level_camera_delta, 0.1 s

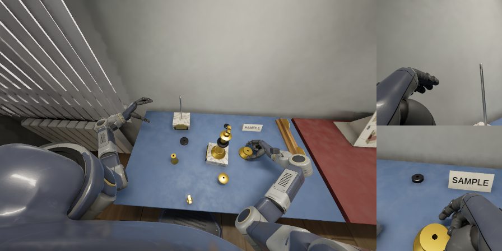R 342 655 308, -56 82 13, 22 0 97, 46, tips 15 5 125, 15 88 126, 6 44 74, -10 40 66, -21 39 60. L -225 532 495, 86 45 25, -18 71 -68, 96, tips 15 12 123, 21 -106 124, 4 -106 125, -13 -107 122, -28 -104 102. Base. Head 16 53. Camera 1474, 0 81 59, 100 0 0

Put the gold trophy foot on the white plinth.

R500500500500500500493t500507500i500493500m500500500r500500499l501500500 L500500500 B500500500
